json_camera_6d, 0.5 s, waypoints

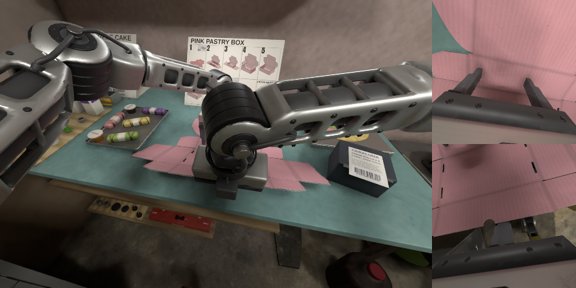R 26 94 345, 4 57 82, 98 13 -14, 0. L 6 -6 574, 1 74 67, 98 13 -15, 90. Base. Camera 390, 0 -75 -66
{"right": {"position": [0.026, 0.094, 0.345], "rotation": [0.181, -0.811, 0.556, 0.983, 0.125, -0.138], "gripper": 0.000}, "left": {"position": [0.006, -0.006, 0.574], "rotation": [0.194, -0.660, 0.725, 0.981, 0.127, -0.147], "gripper": 0.090}, "base": [0.000, 0.000, 0.000]}

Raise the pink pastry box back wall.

{"right": {"position": [0.041, -0.021, 0.348], "rotation": [0.184, -0.771, 0.609, 0.982, 0.124, -0.139], "gripper": 0.000}, "left": {"position": [0.005, 0.002, 0.577], "rotation": [0.197, -0.649, 0.735, 0.980, 0.127, -0.150], "gripper": 0.090}, "base": [0.000, 0.000, 0.000]}
